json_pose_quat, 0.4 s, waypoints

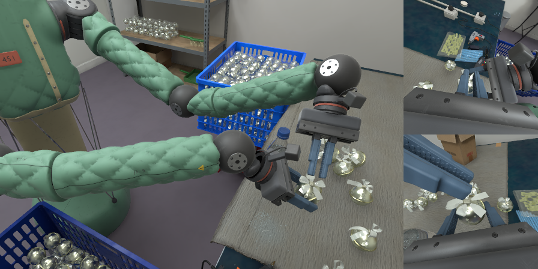R 1075 284 925, 64 55 -54, 65 -76 0, 58. L 1077 283 1002, 33 -66 -68, -89 -45 0, 11. Camera 1159 -129 1380, -55 54 -64, 69 72 1
{"right": {"position": [1.075, 0.284, 0.925], "rotation": [0.166, -0.823, -0.307, -0.448], "gripper": 0.058}, "left": {"position": [1.077, 0.283, 1.002], "rotation": [0.211, 0.781, -0.478, 0.342], "gripper": 0.011}}

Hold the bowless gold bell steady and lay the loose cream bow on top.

{"right": {"position": [1.076, 0.284, 0.924], "gripper": 0.056}, "left": {"position": [1.078, 0.283, 1.006]}}
